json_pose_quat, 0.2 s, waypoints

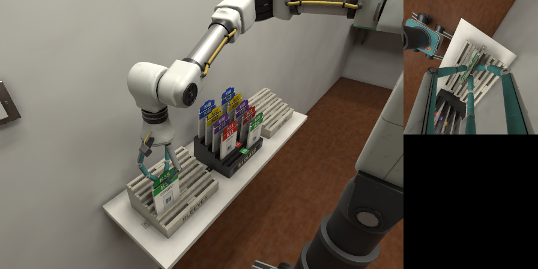R 454 152 183, 0 0 -100, 100 0 0, 22, tips 0 -17 199, 15 9 199, -15 9 200. Base. Camera 65 448 698, 51 -61 -60, -76 -65 0
{"arm": {"position": [0.454, 0.152, 0.183], "rotation": [0.002, 0.706, 0.709, -0.001], "gripper": 0.022, "thumb": [0.000, -0.017, 0.199], "index": [0.015, 0.009, 0.199], "middle": [-0.015, 0.009, 0.200]}, "base": [0.000, 0.000, 0.000]}

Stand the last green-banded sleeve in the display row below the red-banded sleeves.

{"arm": {"position": [0.453, 0.153, 0.170], "rotation": [0.002, 0.706, 0.709, 0.000], "gripper": 0.008, "thumb": [0.000, -0.010, 0.200], "index": [0.009, 0.006, 0.199], "middle": [-0.008, 0.004, 0.200]}, "base": [0.000, 0.001, 0.000]}
